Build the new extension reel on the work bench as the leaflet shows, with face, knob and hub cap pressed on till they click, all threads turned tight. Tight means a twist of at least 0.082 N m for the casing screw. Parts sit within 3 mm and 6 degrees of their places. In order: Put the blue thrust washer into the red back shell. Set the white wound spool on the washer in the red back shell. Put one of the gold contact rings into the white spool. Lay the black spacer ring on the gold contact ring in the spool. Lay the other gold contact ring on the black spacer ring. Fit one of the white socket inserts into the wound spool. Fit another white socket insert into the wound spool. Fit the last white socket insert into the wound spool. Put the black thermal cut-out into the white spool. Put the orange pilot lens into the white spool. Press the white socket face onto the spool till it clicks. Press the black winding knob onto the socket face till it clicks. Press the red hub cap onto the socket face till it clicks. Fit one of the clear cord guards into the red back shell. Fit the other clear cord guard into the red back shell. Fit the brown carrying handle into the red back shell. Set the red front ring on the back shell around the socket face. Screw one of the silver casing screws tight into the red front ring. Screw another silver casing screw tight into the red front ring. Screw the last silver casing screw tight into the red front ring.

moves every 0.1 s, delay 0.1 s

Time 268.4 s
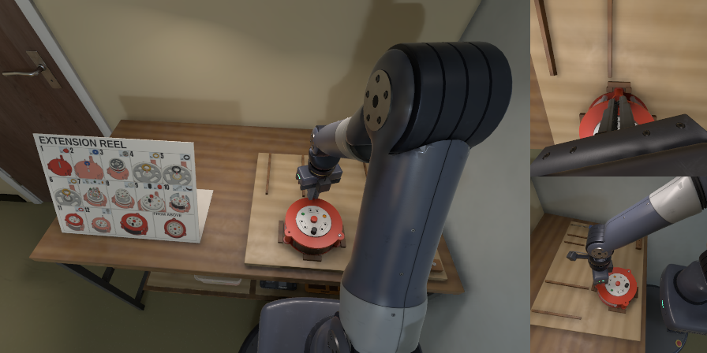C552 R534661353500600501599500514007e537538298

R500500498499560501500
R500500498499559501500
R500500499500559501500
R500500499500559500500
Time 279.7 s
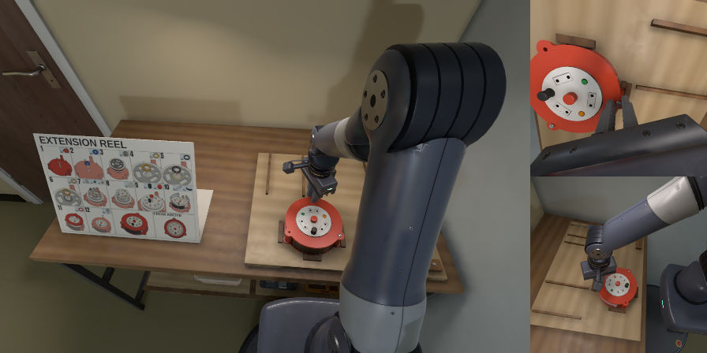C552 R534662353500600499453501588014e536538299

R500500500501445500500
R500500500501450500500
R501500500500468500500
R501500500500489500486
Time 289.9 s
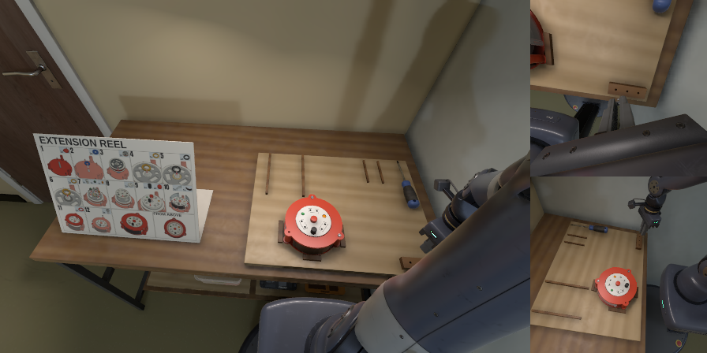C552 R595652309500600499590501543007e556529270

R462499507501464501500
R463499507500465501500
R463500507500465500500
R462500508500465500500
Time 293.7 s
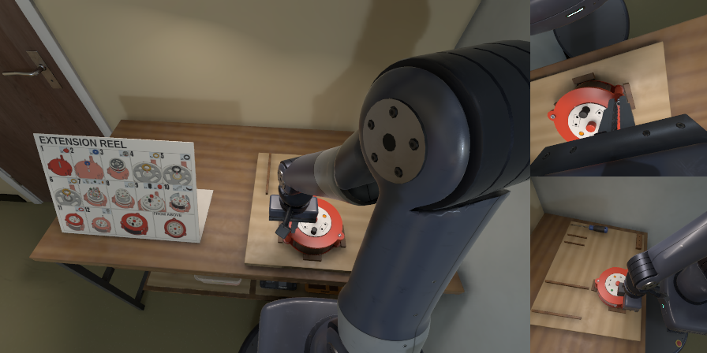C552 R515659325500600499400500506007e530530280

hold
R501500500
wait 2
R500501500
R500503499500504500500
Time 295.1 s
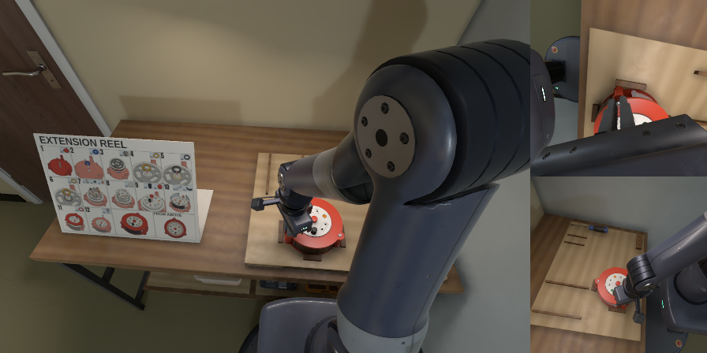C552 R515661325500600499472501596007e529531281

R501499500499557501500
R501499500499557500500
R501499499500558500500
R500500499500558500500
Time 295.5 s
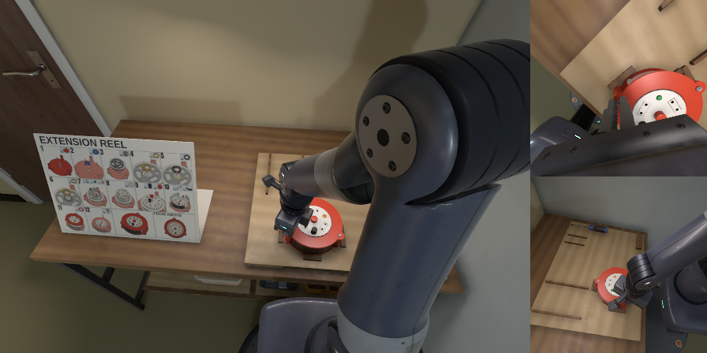C552 R515661325499600499556501583007e530531281

R500500500499558501500
R500499500500557501500
R501499500500558501500
R501499499500558501500
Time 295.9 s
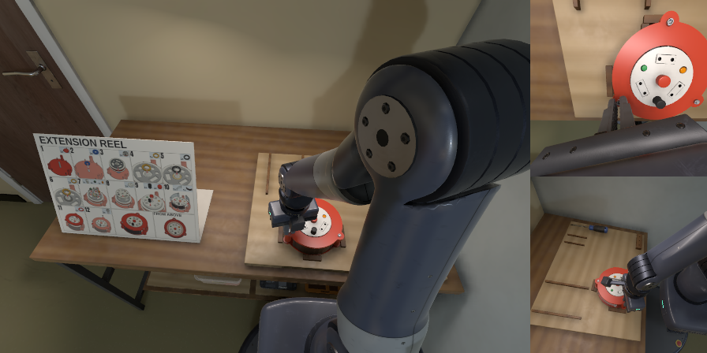C552 R515661325499600500599501511007e529531281

R501499500500558500500
R501500500499558500500
R501499500500558501500
R501499499500558501500
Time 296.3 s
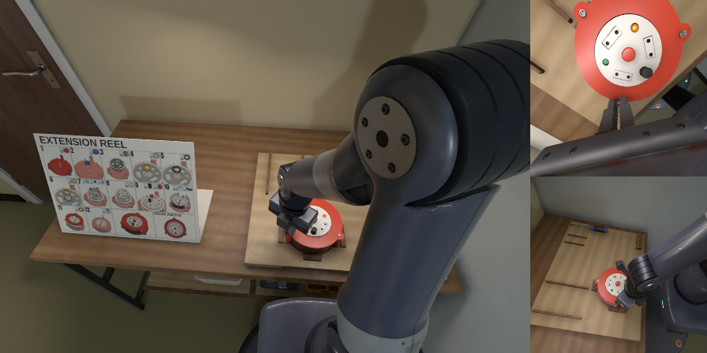C552 R515661325500600501572500431007e529531281

R501500499500557500500
R500500500500557500500
R500499500500558501500
R501499500500558501500
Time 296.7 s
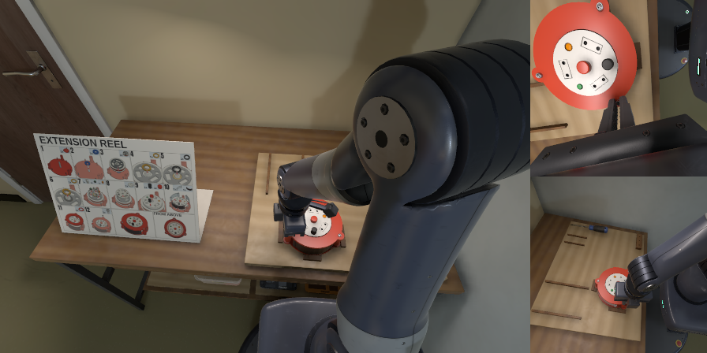C552 R515661325501600501493501400007e529531281

R501499500499558500500
R501500499499555500500
R501500499500534500500
R501499500
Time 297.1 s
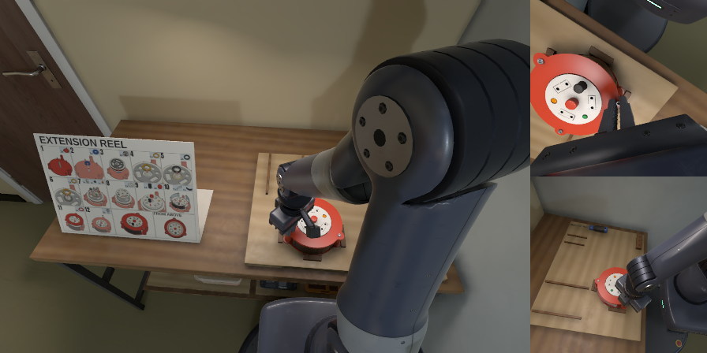C552 R515661325501600500420500440007e529531282

hold
hold
R501499500500500500510
R501499500500500500506
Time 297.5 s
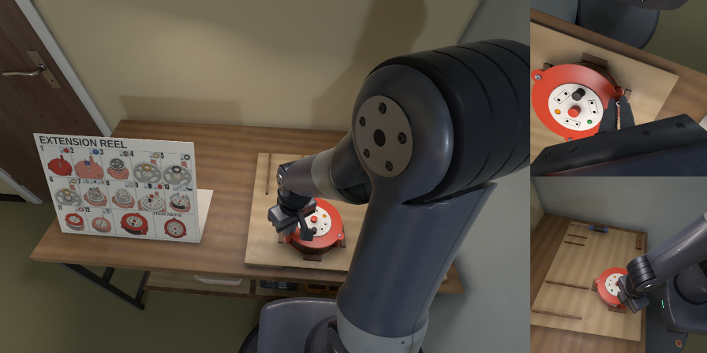C552 R515661325501600500415501448007e529531282

hold
hold
R500500499500488500500
R500500499501465500500
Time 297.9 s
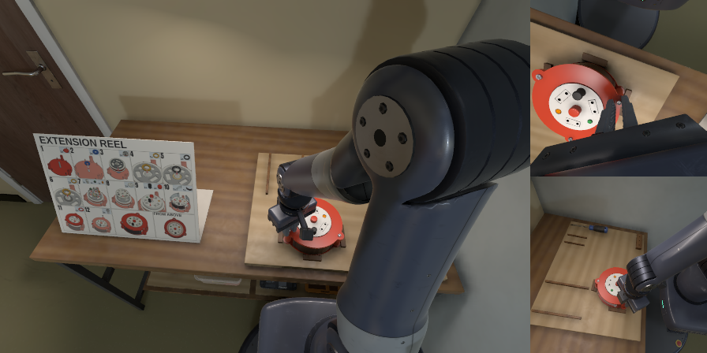C552 R515661325501600500416501446013e529531282

R501500500501450500500
R501499500500445500500
R501500500500445500500
R500500499500446500500
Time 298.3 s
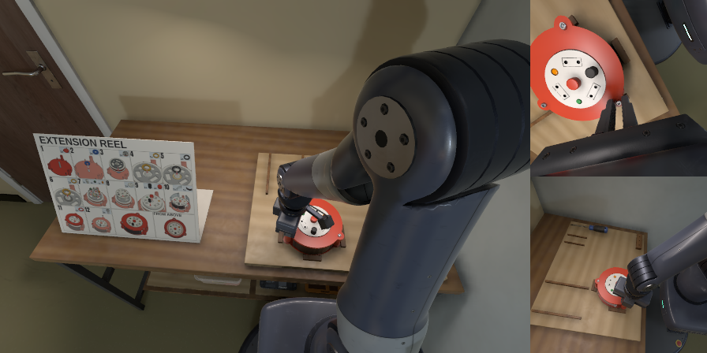C552 R515661325501600500474501403013e529531281

R500500499500445500500
R501499500501445500500
R501499500501445500500
R500500499500445500500
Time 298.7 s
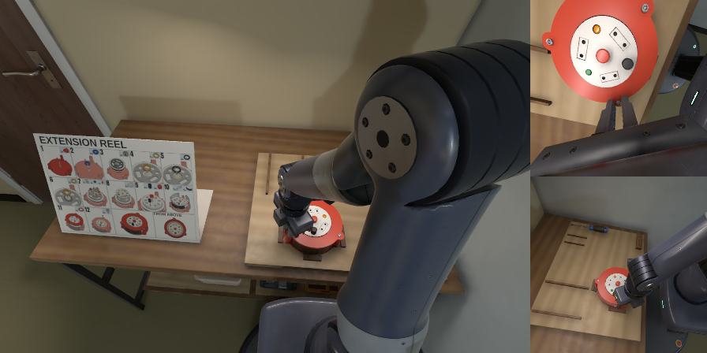C552 R515661325500600501554501416013e529531281

R500500500500445499500
R501500500501444499500
R501499499500445500500
R501499499500445500500
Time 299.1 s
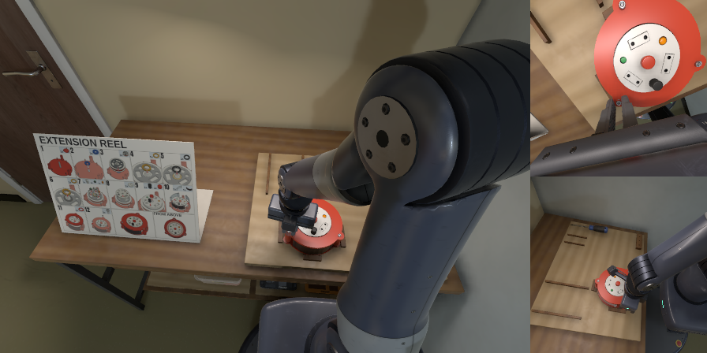C552 R515661325499600501599501483013e529531281

R500500500500445500500
R500500500500445500500
R501500500500444500500
R501500499501444500500
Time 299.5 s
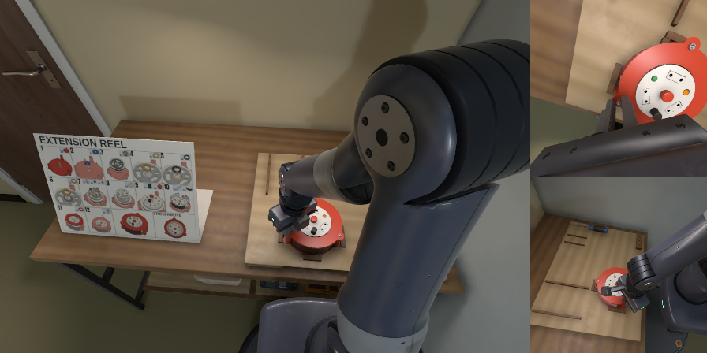C552 R515661325499600500579501562013e529531282

R501499499501445500500
R501499499500445500500
R501500500500445500500
R500500500501445500500
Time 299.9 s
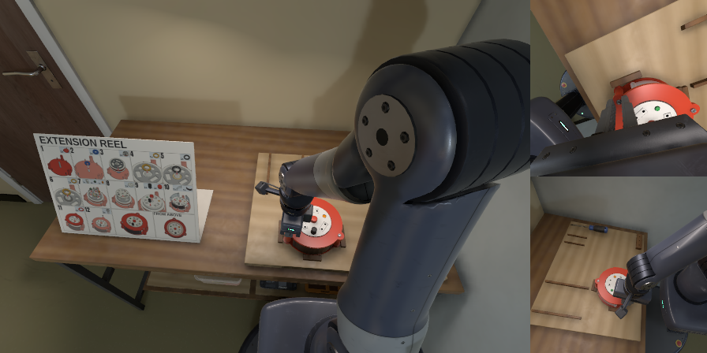C552 R515661325499600499507502600013e530531282

R500499500501444500500
R501499500501445499500
R501500500501446500500
R501500500500445500500
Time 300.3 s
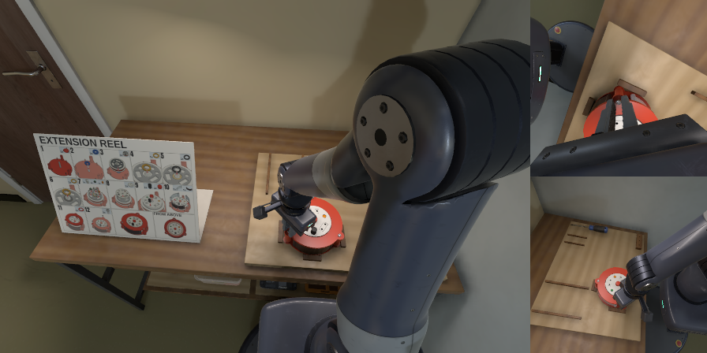C552 R515661325500600499430501572013e529531282

R501500500500445500500
R500500500501445500500
R500499499501457500500
R501499499500480500500
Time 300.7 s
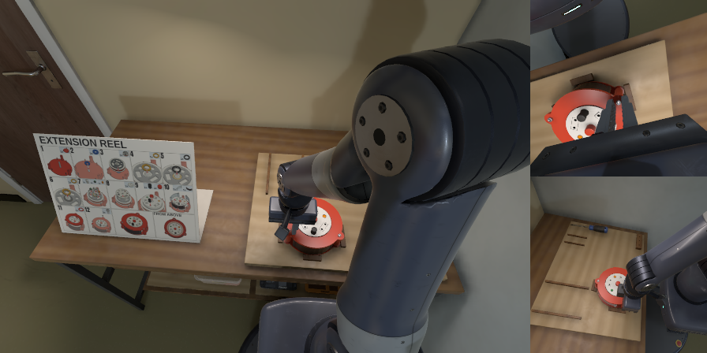C552 R515661325501600499400500499013e529531282

R501500499500495500486
hold
hold
hold
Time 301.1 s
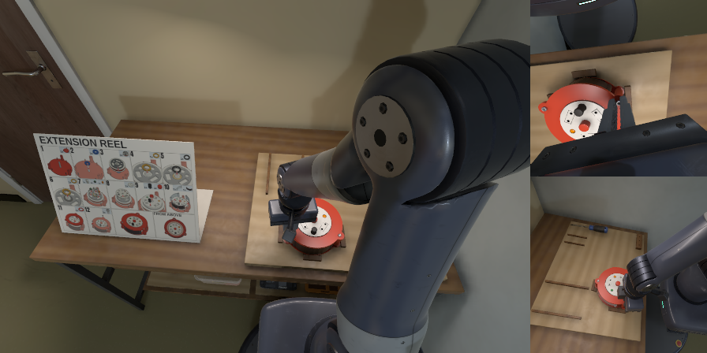C552 R515661325501600500401501489008e529531282

R501499500500513500500
R501499500500537500500
R501500500500554500500
R501500500499559500500
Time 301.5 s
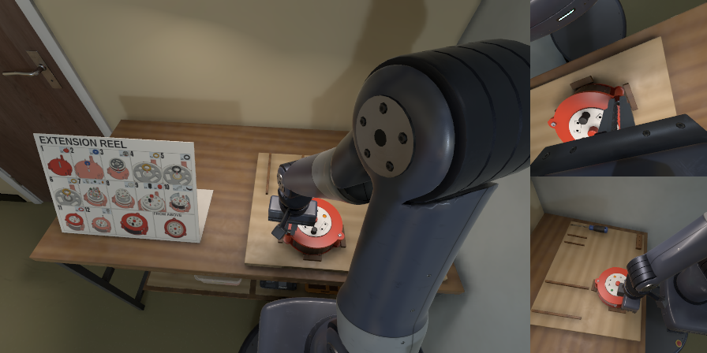C552 R515661325501600499403501525007e529531282

R501500500499560501500
R501500500500559500500
R501500500500559500500
R501499500500559500500
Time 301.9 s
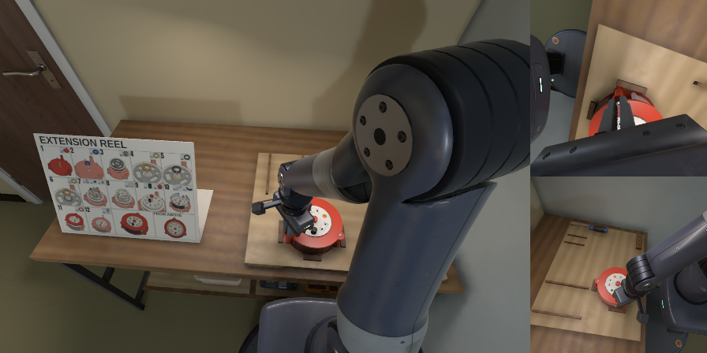C552 R515661325500600499460501592007e529531282

R501499499499558500500
R501500499499559500500
R501500500500559500500
R500500500500559500500
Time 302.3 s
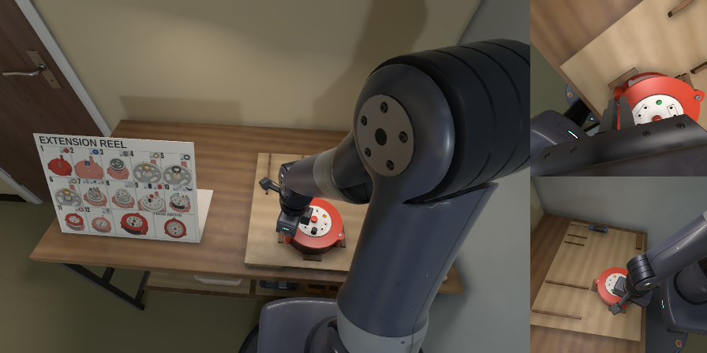C552 R515661325499600500546501589007e529531282

R500500500500560501500
R500499500500560501500
R500499500499560501500
R500500499499559501500
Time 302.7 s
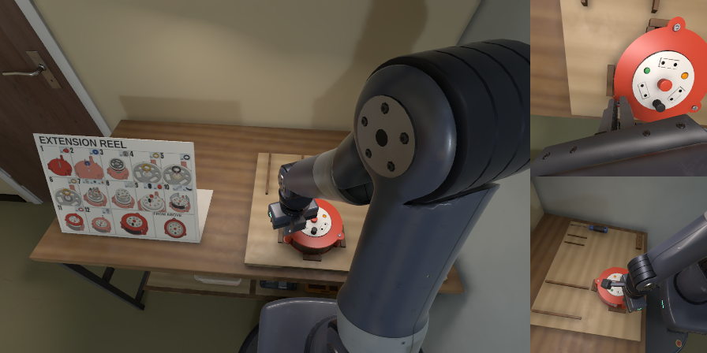C552 R515661325500600501598500519007e529531281

R501500499500560501500
R500500499500559501500
R500500499500560501500
R500500499500560501500
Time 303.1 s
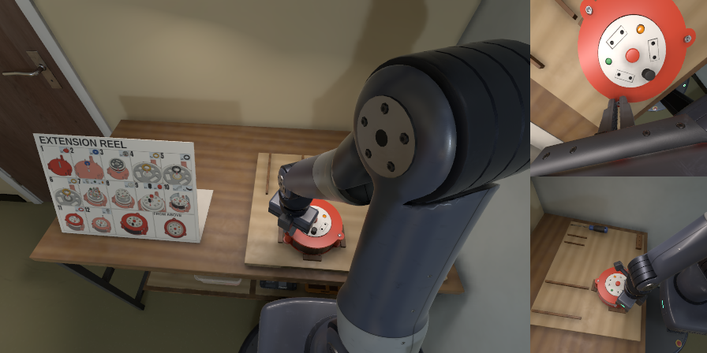C552 R515661325500600501577501436007e529531281

R500500499499560501500
R500500499499559501500
R500500500500559500500
R500500500500559500500
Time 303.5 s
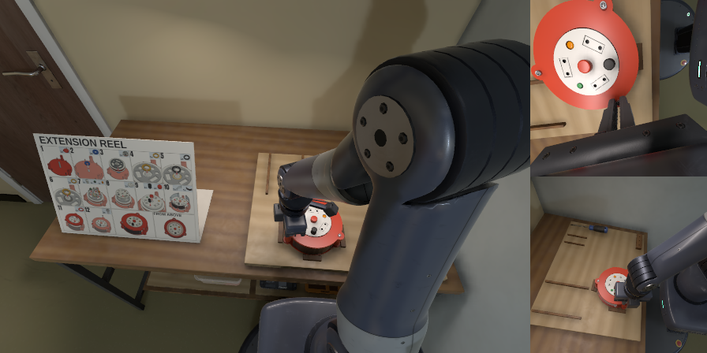C552 R515661325501600501497501400007e529531282

R500500500500559501500
R500500500500559501500
R500499500500546500500
R500499500500522500500
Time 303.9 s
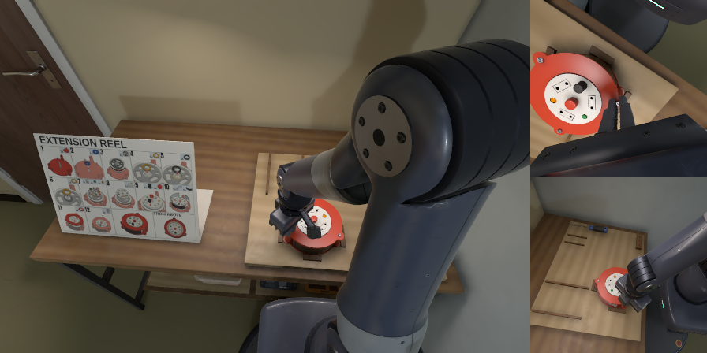C552 R515661325501600500422501438007e529531282

hold
hold
R501499500500500500510
R501499500500500500506
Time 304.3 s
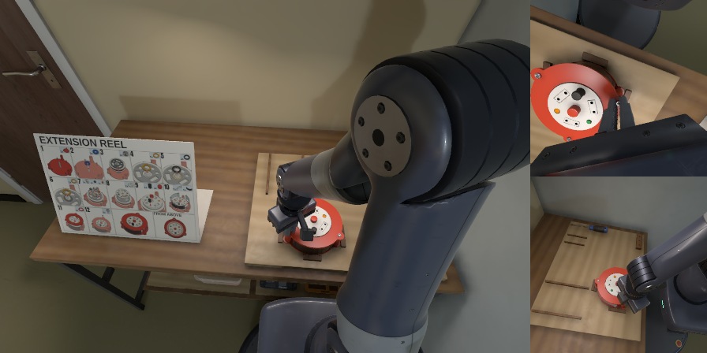C552 R515661325501600500415501447008e529531282

hold
hold
R500500499500496500500
R500500499500477500500
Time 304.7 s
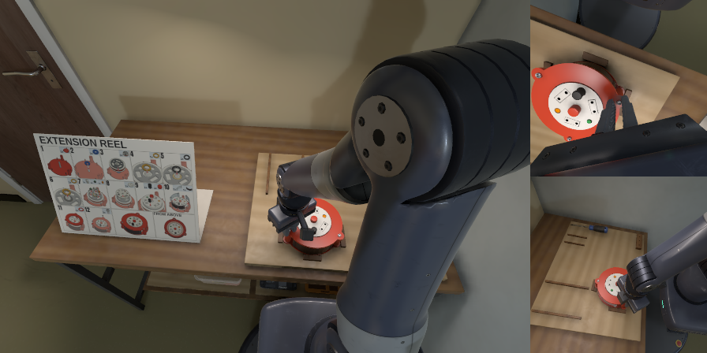C552 R515661325501600500416501446013e529531282

R501500499500456500500
R501500500500447500500
R501500500500445500500
R500500500500445500500
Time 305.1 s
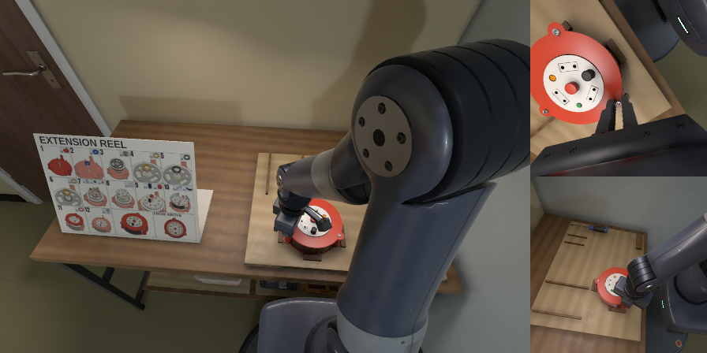C552 R515661325501600500465501406013e529531282

R500499500500445500500
R501499500501446500500
R501500499501445500500
R500500499500445500500
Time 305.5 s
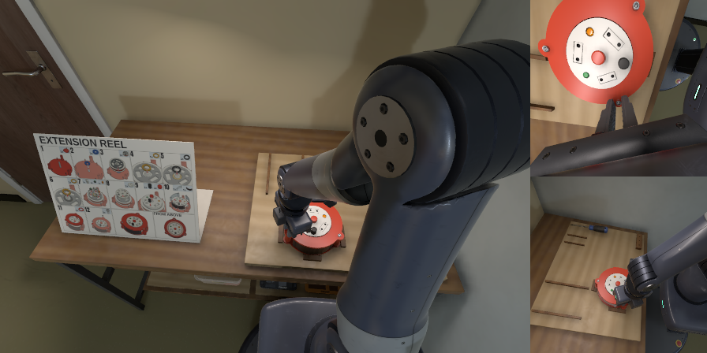C552 R515661325500600501545501411013e529531281

R500500500500444500500
R501499500500445500500
R501499499500445500500
R501500500500445500500
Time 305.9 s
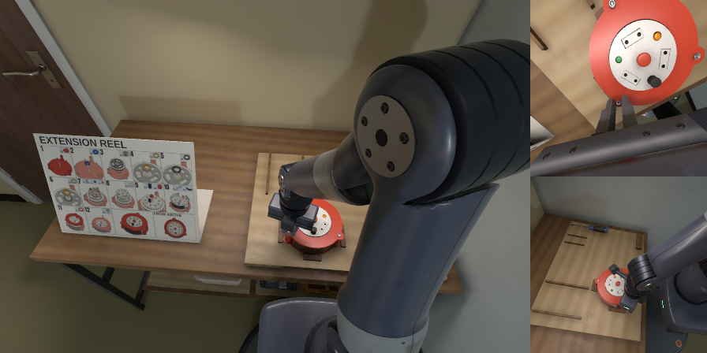C552 R515661325499600500597501474013e529531282

R501500500501445500500
R500500500501445500500
R500499499500444500500
R500499499500445499500
